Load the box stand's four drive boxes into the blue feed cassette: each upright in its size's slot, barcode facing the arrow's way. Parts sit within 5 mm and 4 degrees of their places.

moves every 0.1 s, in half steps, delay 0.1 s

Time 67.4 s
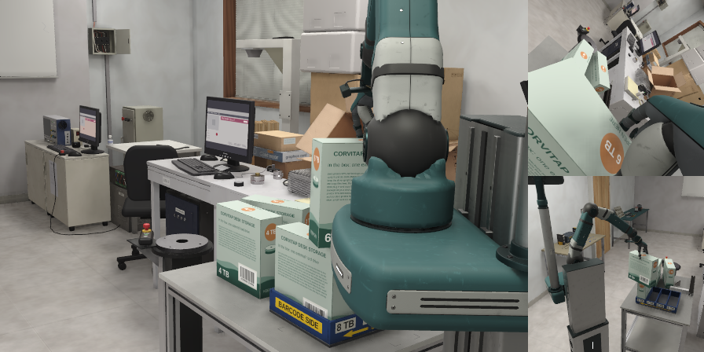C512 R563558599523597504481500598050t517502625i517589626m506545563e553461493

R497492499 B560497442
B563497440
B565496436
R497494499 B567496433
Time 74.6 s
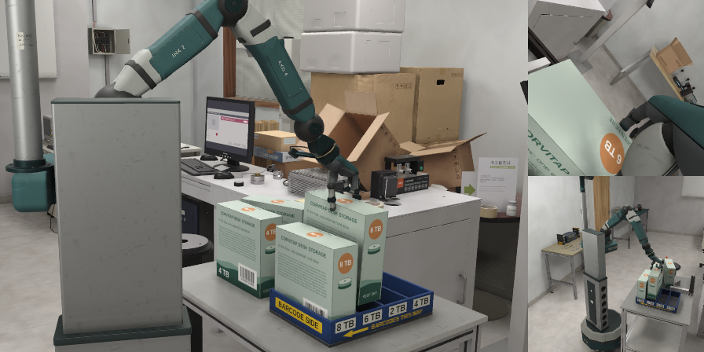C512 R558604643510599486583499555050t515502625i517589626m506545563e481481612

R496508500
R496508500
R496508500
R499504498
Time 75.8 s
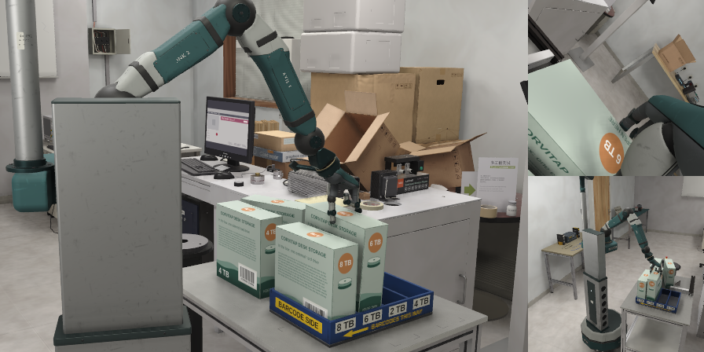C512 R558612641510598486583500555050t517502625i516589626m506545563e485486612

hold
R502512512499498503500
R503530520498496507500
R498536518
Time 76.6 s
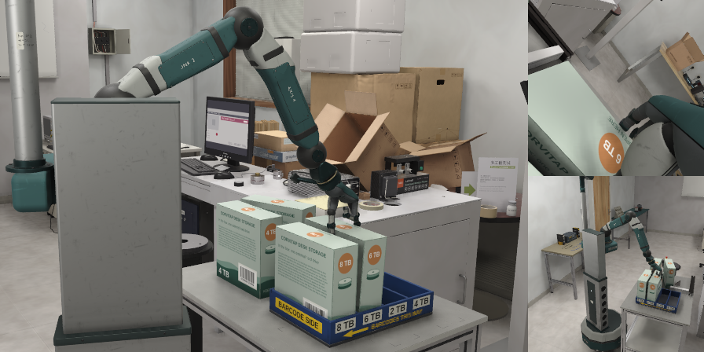C512 R558623644507599485582503556050t517502625i516589626m506545563e490494616

Rt501543494
R498498501
hold
R500494500
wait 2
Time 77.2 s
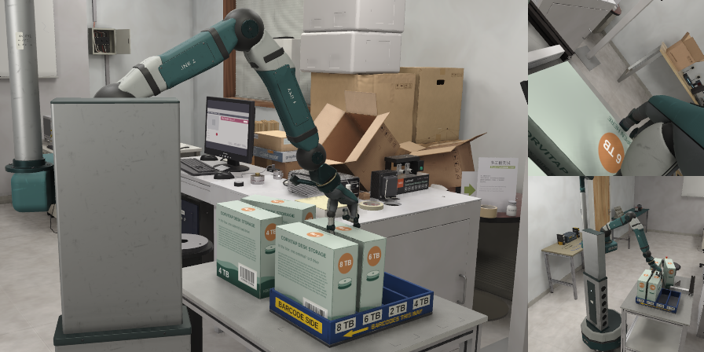C512 R558623644507599485582503556050t517502625i516589626m506545563e490495616

hold
R500494500
hold
R498494501
hold
R500492500
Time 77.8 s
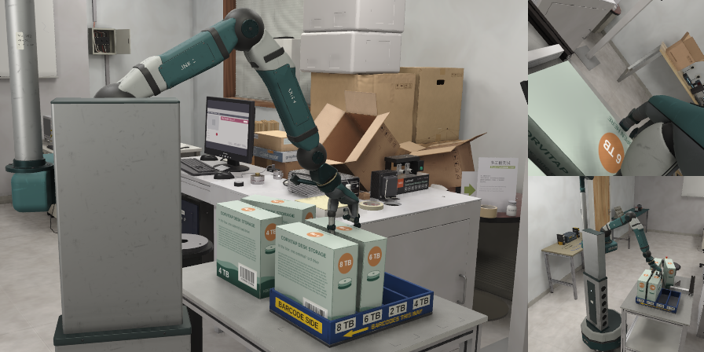C512 R558623644507599485583503556050t517502625i516589626m506545563e490495616

hold
R498494501
hold
hold
hold
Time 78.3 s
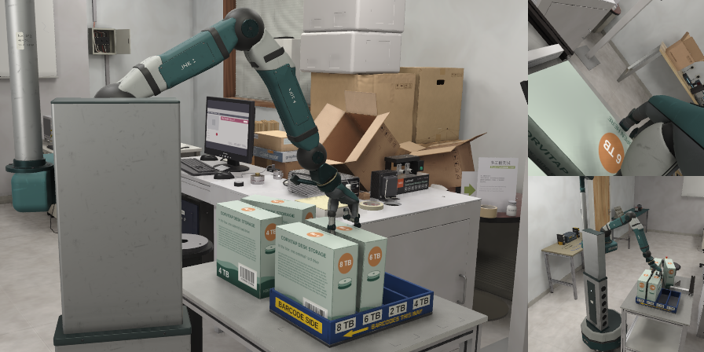C512 R559623644507599485583503556050t517502625i516589626m506545563e490495615

Rt500540495i502460493
R498500501500500500500t500520500i501480499
Rt501500500i501500500
Rt500498500i500502500
Rt500496500i500504500
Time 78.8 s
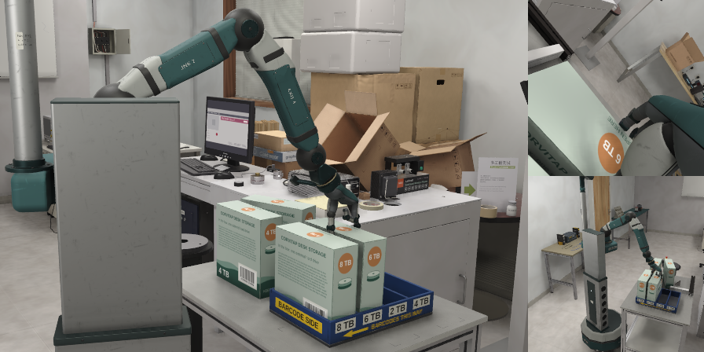C512 R558623644508599485583502556053t517499625i517590626m506545563e490495616

Ri500504500
hold
hold
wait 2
Rt500499500
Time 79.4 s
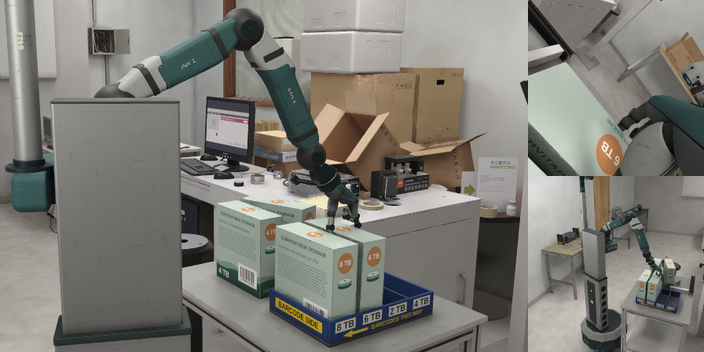C512 R558623644507599485583503556059t517496625i517594626m506545563e490495616

hold
R502500499
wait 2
R500496500
R499474503
R497446508
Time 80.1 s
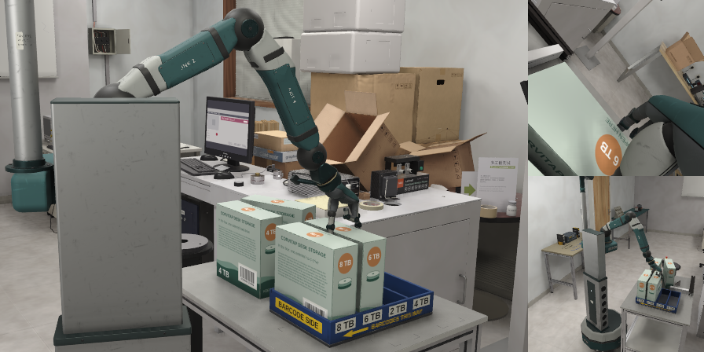C512 R559623644507599485583503556059t517496625i517594626m506545563e490495616

R495424521501498502500
R492418542501496502500t499500500i499503500m500499503
R485438577503492503500i499504500m500498506
R474462611506490504500t499498500i499505500m500498507
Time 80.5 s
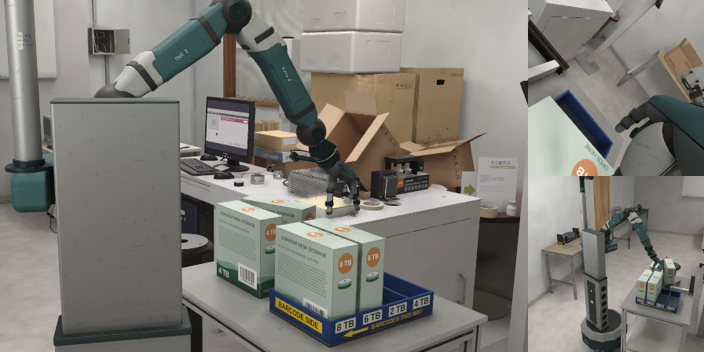C512 R557607651507599486581502559060t516495625i516597626m506544565e483485615

R465484627506488504500t499498500m500500506
R459494632508486503500t499497500i499502500m500500505
R450500631508486503500i500501500
R442502627507486506500t500498499i500502499
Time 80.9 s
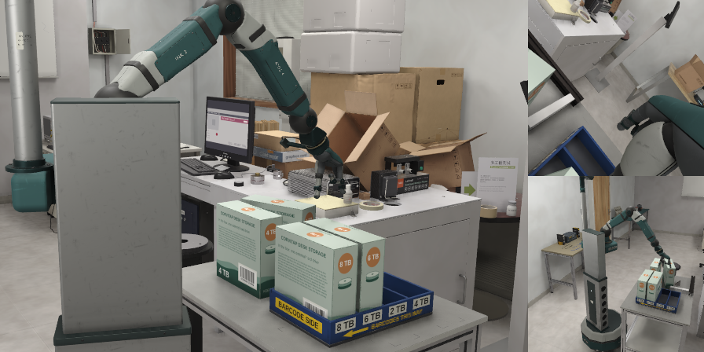C512 R550603678505600491575502566065t515492624i515601625m506543573e478486625

R435504626507488506500m500500501
R430506624508488503500t500497499i500503499
R424506619508488503500
R419510613506488504500i500502500
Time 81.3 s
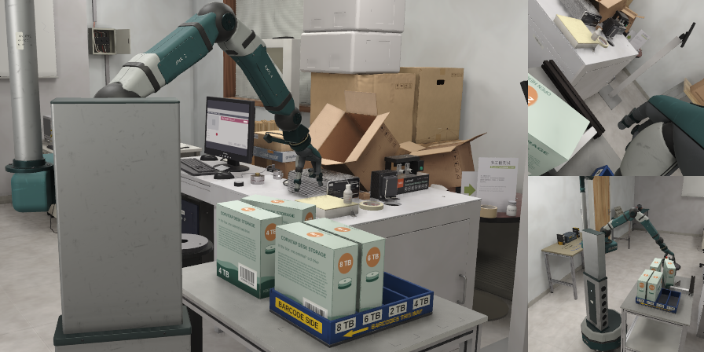C512 R536604704502600496568501573069t515490623i515604624m506543574e473490636

R417514607506488504500t500499500
R418522598506488504500t500499500i500501500
R433528575505490502500
R454532548503494503500
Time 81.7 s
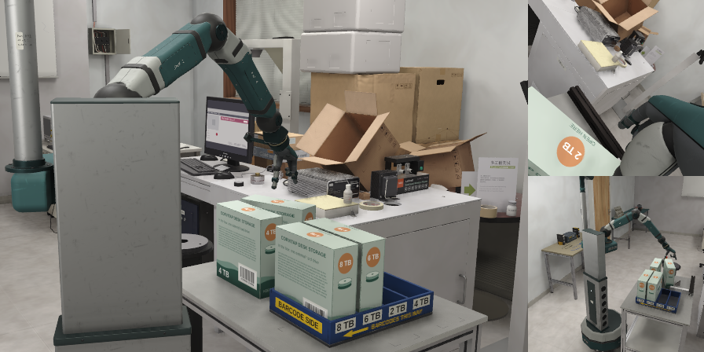C512 R519608726499600500561501579071t515488623i515605624m506543574e467496647

R476522522
R490508508
R496500501502500499500
hold
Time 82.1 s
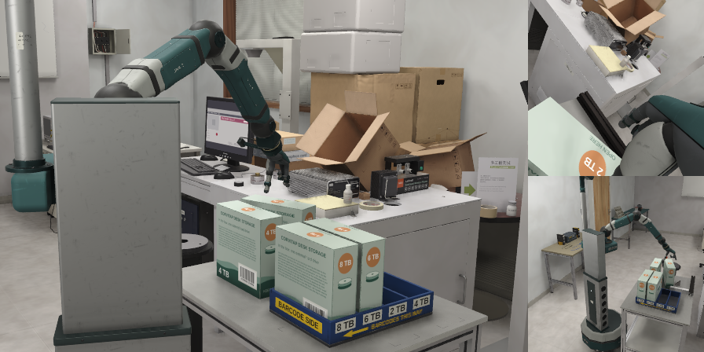C512 R515612731497600501560501580071t515488623i515606624m506543574e465500651

R500498500
hold
hold
R506518498499498498500
R511538496
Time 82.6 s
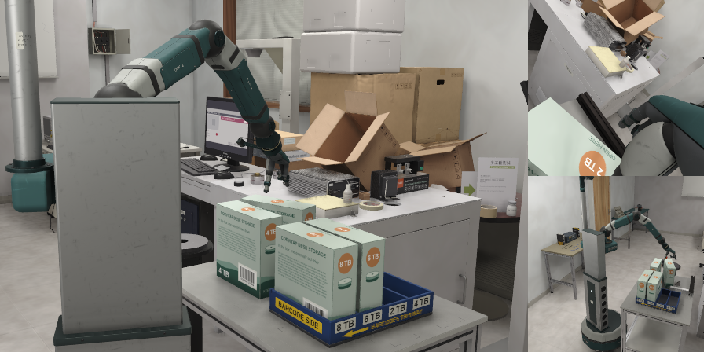C512 R515612731498600502560500580071t515488623i515606624m506543574e465499651

R509550496499498498500
R504550499
R499544498
R497534499
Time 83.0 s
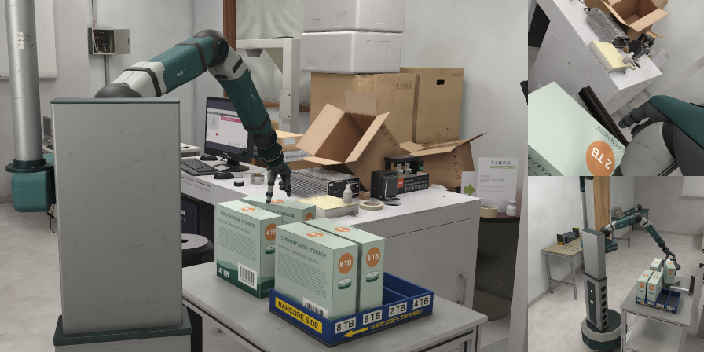C512 R517620730499600501559500581071t515488623i515606624m506543574e468506653

R500518500
hold
R500500500
hold
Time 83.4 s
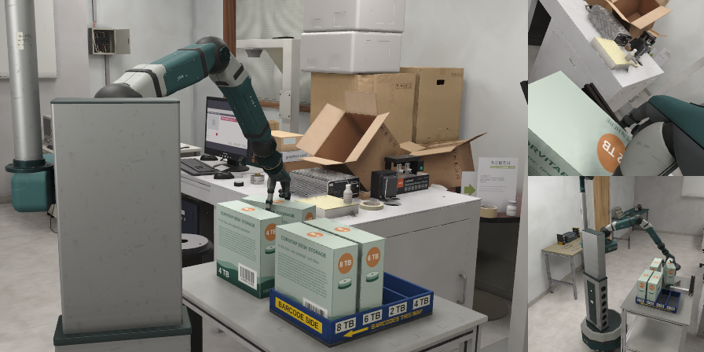C512 R517626730499600501559500581071t515488623i515606624m506543574e468509654

R500500500t500505502i500490502
Rt500511501i500483501
Rt500511501i500485501
Rt500512500i500489500
Rt500505500i500499500
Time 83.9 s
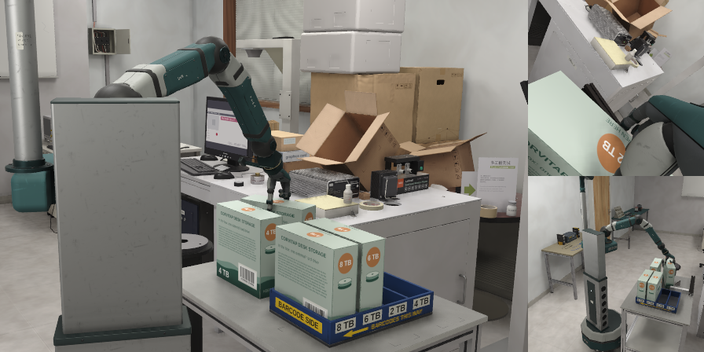C512 R517626730499600501559500581054t515498625i515591625m506543574e468509654

Rt500514501i501484500m500500499
Rt501529500i502468497m500500497
Rt502542497i504456492
Rt502542496m500500497
Rt502543494i504457490m500500497
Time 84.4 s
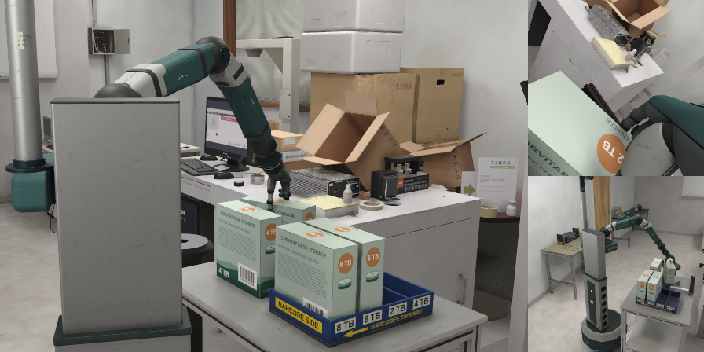C512 R517626730499600501559500581051t515500625i515589625m506543572e468509654

Rm500500497
Rm500500497
hold
R498498501m500500497
R498488501
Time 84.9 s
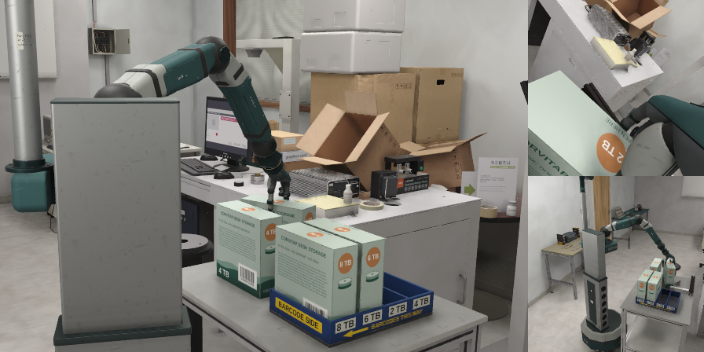C512 R517626730499600501559500581050t516501625i516588626m507543567e469509654

R498474501m500500497
R499454503
R501434502
R507412495500500500500m500501499
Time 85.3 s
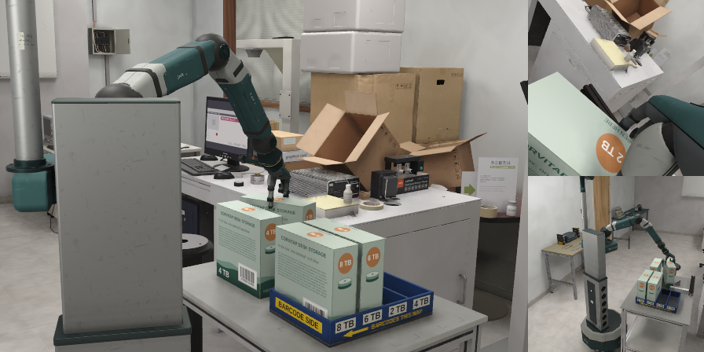C512 R517623730499600501559500581050t515501625i517588626m507543564e468507653

R515406490498502501500
R533412479499504498500
R549428466499506498500
R566442453497508497500t504542494m500501500
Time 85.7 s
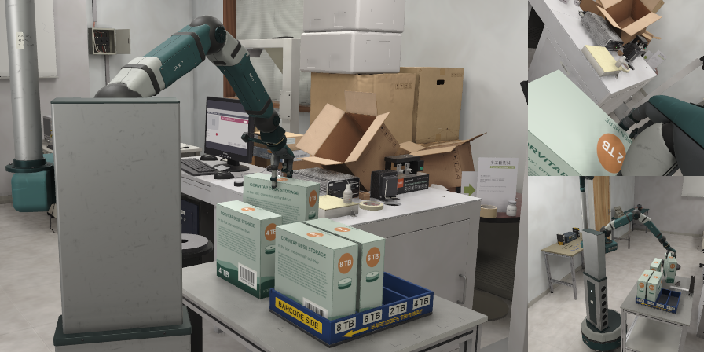C512 R520606728500600500560500580050t515501625i517588626m507544563e466496648

R581454439497510497500
R593472423497512497500
R600484414496514495500
R599494406496514495500
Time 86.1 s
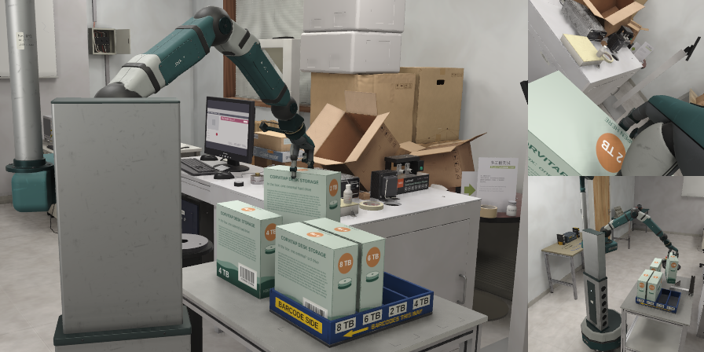C512 R537597715502600498566500575051t516501625i517588626m506545563e471492640

R595494401496514495500
R590494394496514495500
R584494390494514496500
R574498392495514498500
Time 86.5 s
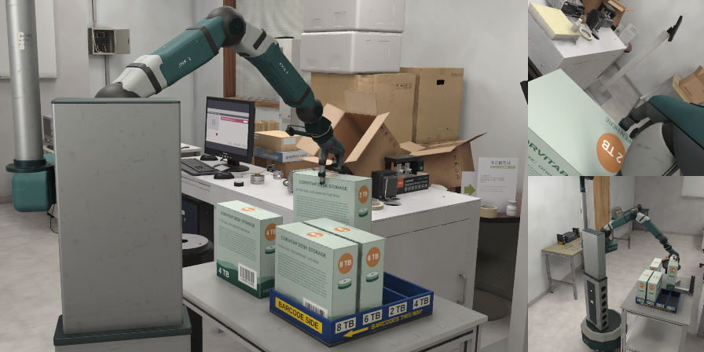C512 R558598694505600495574500568051t517501625i517588626m506545563e479493632

R563500396497512497500
R551504405496510495500
R540506414497508497500
R527506432497506497500
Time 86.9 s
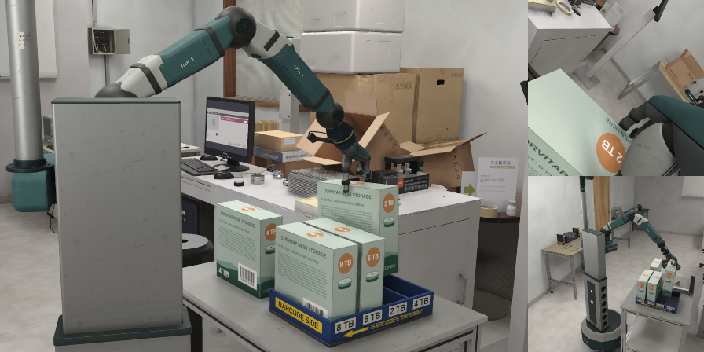C512 R572600673507599491580500560051t517501625i517588626m506545563e486493623

R517506449497506499500
R508504465
R502500478
R500496489499500498500
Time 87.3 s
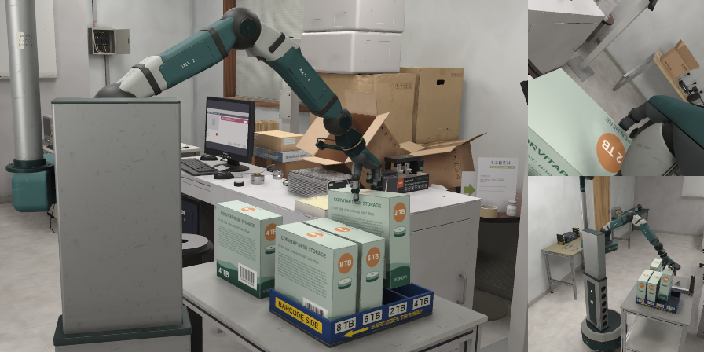C512 R576603661507599489582501557051t517501625i517588626m506545563e488494619

hold
hold
hold
hold
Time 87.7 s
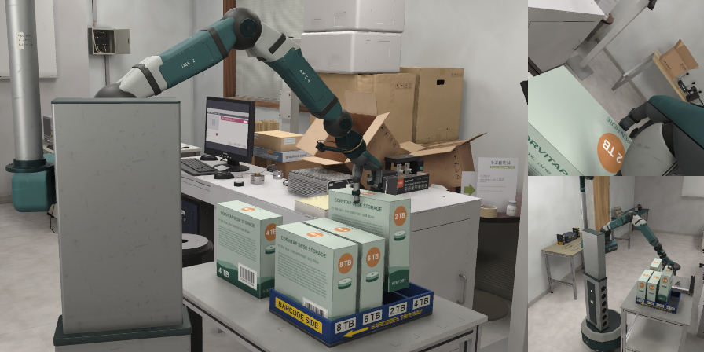C512 R576603660508599488582500557051t517501625i517588626m506545563e489494619

hold
R497490497
hold
hold
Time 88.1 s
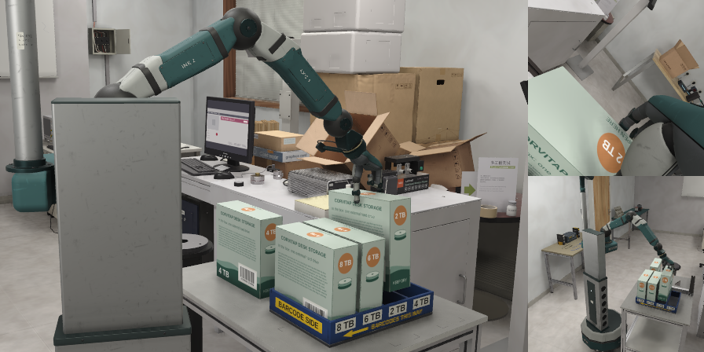C512 R576603660508599488582500557051t517501625i517588626m506545563e488494619

hold
R498496494
R495500491
R495502491
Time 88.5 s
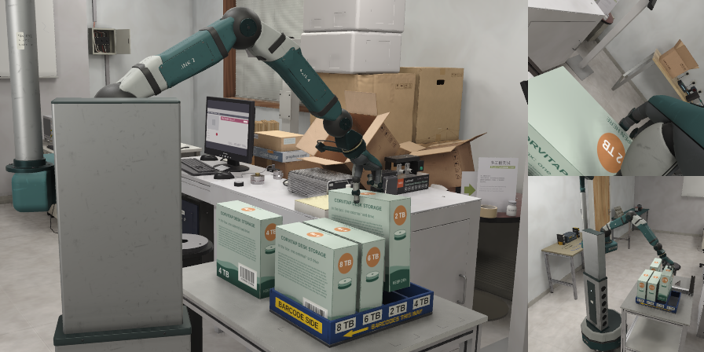C512 R576603660508599488582500557051t517501625i517588626m506545563e488494618

R495502491499500498500
R495504491
R495504491
R495506493
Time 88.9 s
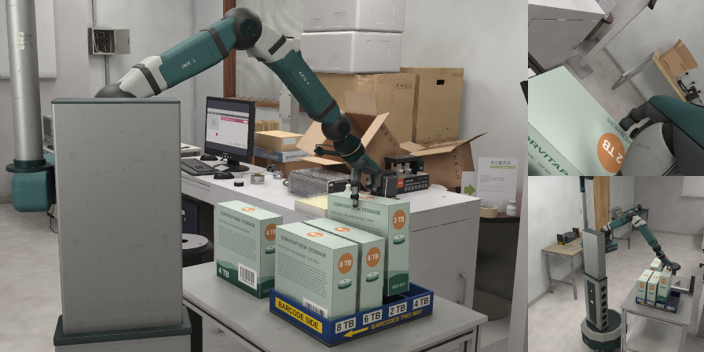C512 R575606658508599488582500557051t517501625i517588626m506545563e489494618

R497508497
R495504504
R493500509
R489498511502500499500
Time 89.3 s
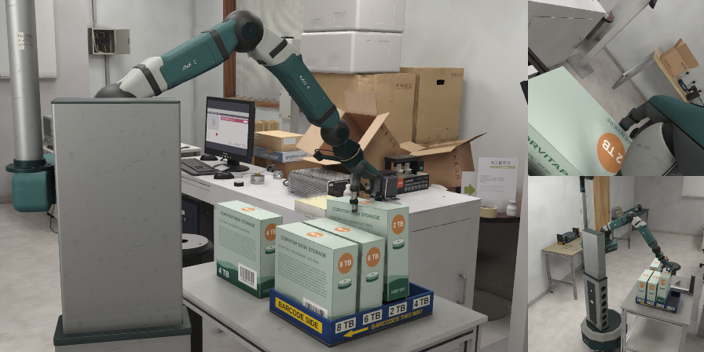C512 R575609657508599488582500557051t517501625i517588626m506545563e490496618

R491500510
R495508504
R500518500499500503500
R511526496497500503500
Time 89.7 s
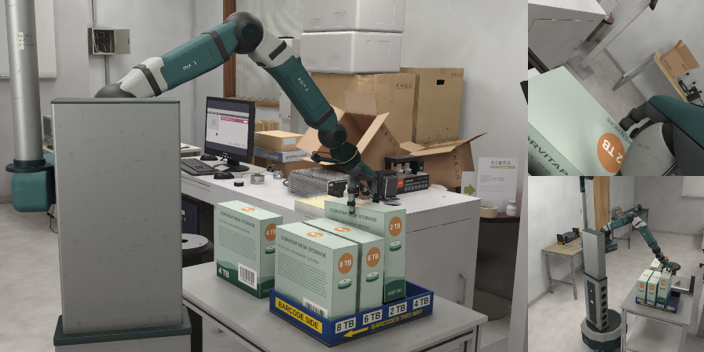C512 R573611660509599489582499557051t517501625i517588626m506545563e490497620

R522528491495500504500
R519530488
R509528486
R502522489
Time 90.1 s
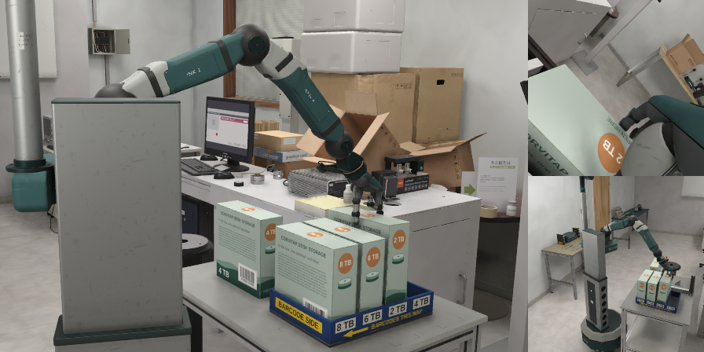C512 R577619658506599487582503557051t518501625i517588626m506545563e494504620

R500516496
R501506497
hold
hold
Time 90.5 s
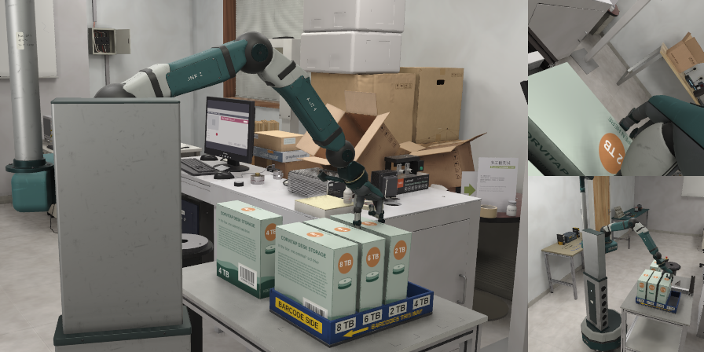C512 R578624657506599486582503557051t517501625i517588626m506545563e495508620

R500492500500500500500
hold
R500494500
hold
R499500498t501537496i501463493
Rt500515500i500484499
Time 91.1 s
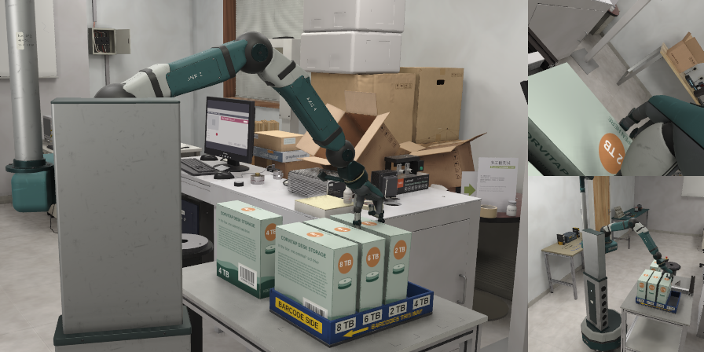C512 R577624657506599486582503557051t517501625i517588626m506545563e495508620

Rt501500500i501501500
Rt501498500i501503500
Rt501497500i501505500
Rt500496500i500508500m500499504
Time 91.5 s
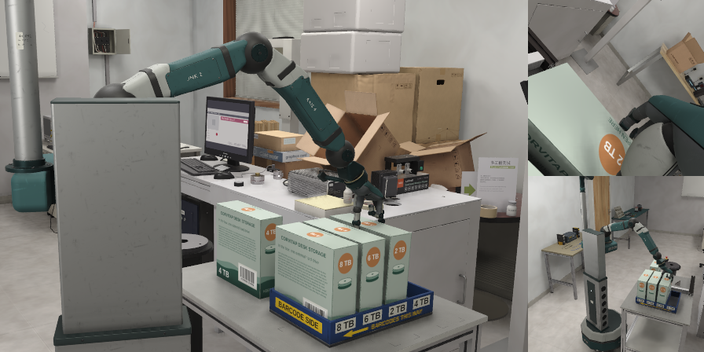C512 R578624657506599487582503557055t517497624i517590625m506545563e495508620

Rt498497500i499506500m500500506
Rm500500506
Rt497499500i499500500m500500506
Ri499500500m500499505
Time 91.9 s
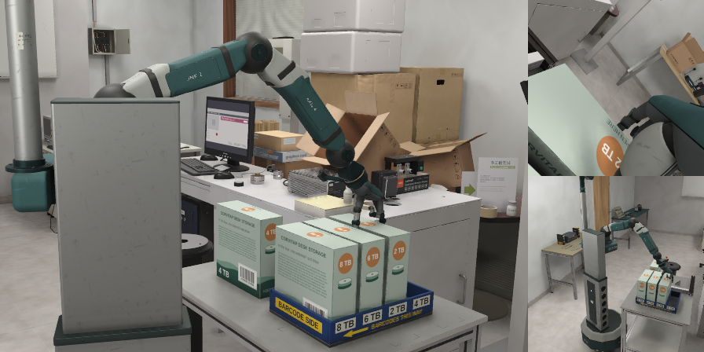C512 R578624657506599487582503557063t517494624i516597625m506545568e495508620

Rt497499500
Rt497500500m500499502
Rt497500500
R500498500
R500478500t497501500
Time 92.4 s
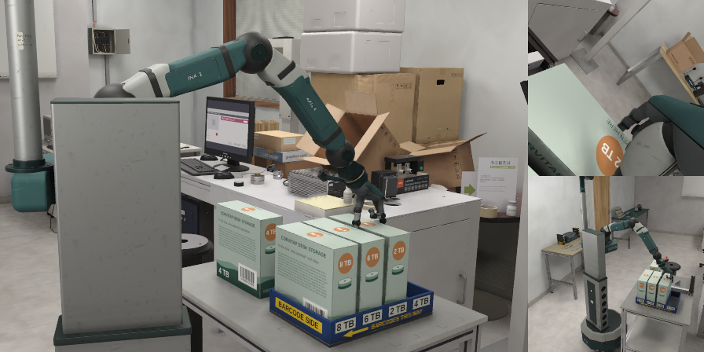C512 R577624657506599486582503557063t516493624i515598625m506543574e495508620

R498450501t498501500i500499500
R487426510t500505501i500495501m500500499
R473416523503500503500t501506501i500493501m500500498
R448432548507500506500t501505501i500496501
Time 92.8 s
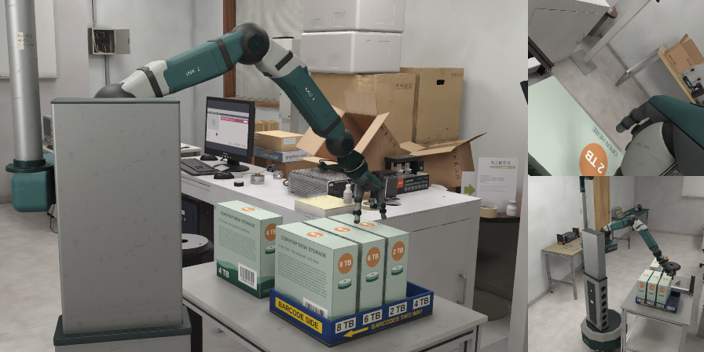C512 R577617657506599487582503557061t513494625i515597626m506543574e492501619

R422458571509500507500t501499500i500503500m499500500
R405478582512500508500t501495499i500508499m500500502
R396490581514502509500t501493499i500508499
R390498577514502509500i500505499
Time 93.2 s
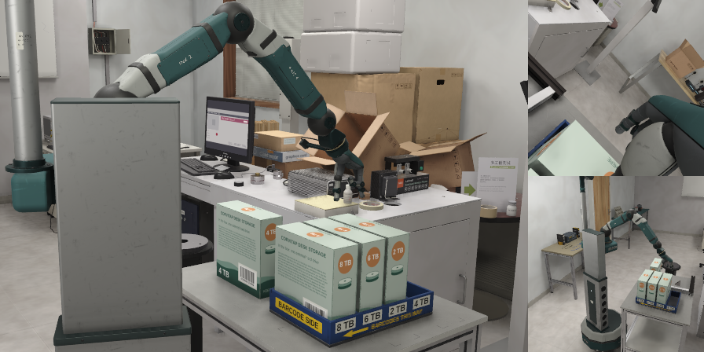C512 R564604669503600492582502557056t515498625i515595626m506543573e483490623

R384502573514502509500t500496499i500504499
R380502568514500509500
R376502563514500509500t500498499i500502499
R373506555514500509500
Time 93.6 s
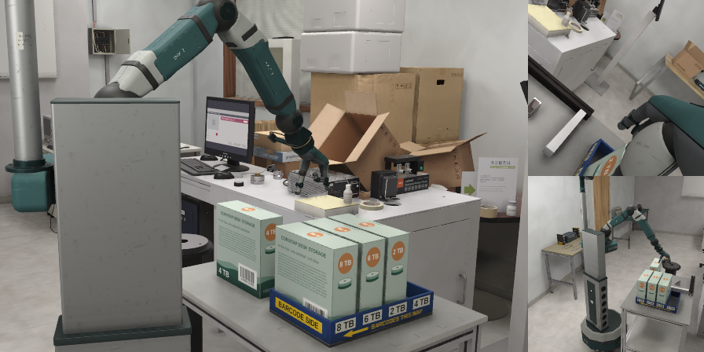C512 R537604687496600505583501556067t515491624i515603625m506543574e473484630

R371510548515500511500t500498499i500502499
R372514541515500511500
R376520533514498509500t500499500i500504499
R400528524512498508500t500499500i500506498
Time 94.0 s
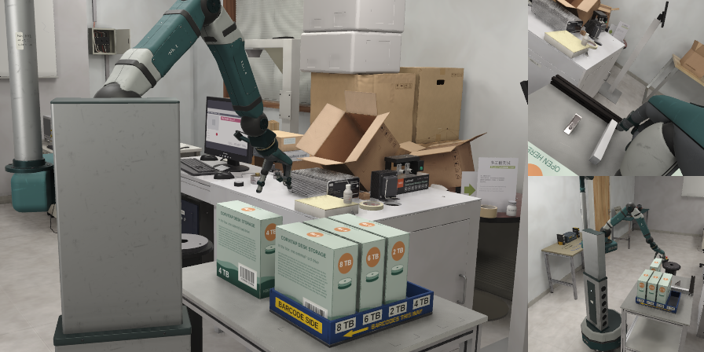C512 R510606697489598516583501556068t515489623i515600625m506543574e463480635

R430536514508498505500t500499500
R462526508i500503499
R485510506
hold
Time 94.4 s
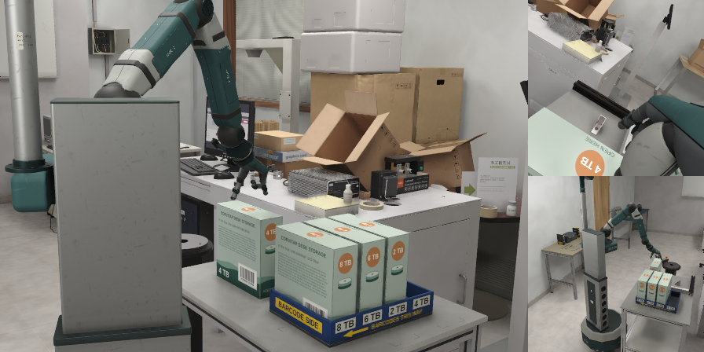C512 R494612701485596522582500557071t515488623i515604624m506543574e459482640

hold
hold
hold
R501500502
R501502502
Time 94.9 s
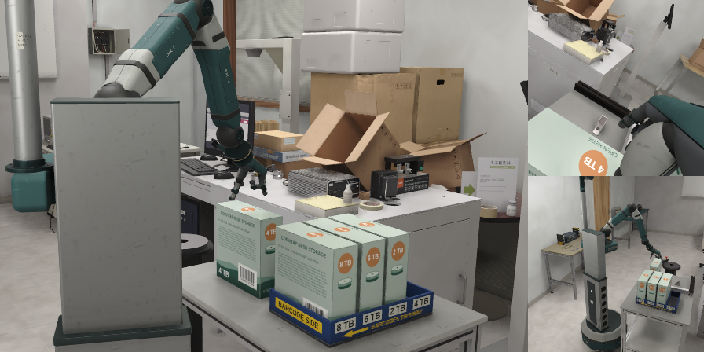C512 R493612701484596522582500557072t515488623i515606624m506543574e459482640

R501502502
hold
hold
R497518508503502501500
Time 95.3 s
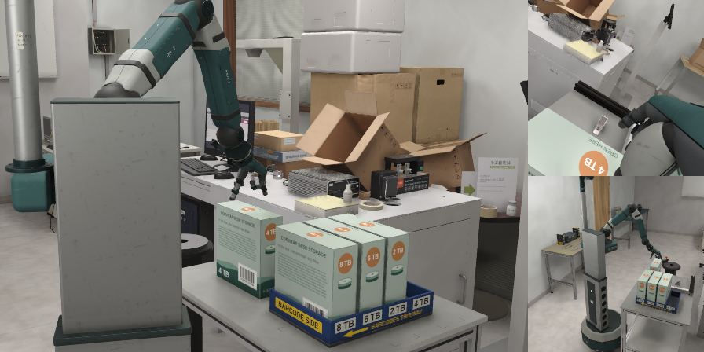C512 R494612701484596522582500558072t515488623i515606624m506543574e459482641

R492536514
R492548514503500501500
R495548508
R496544506500498500500
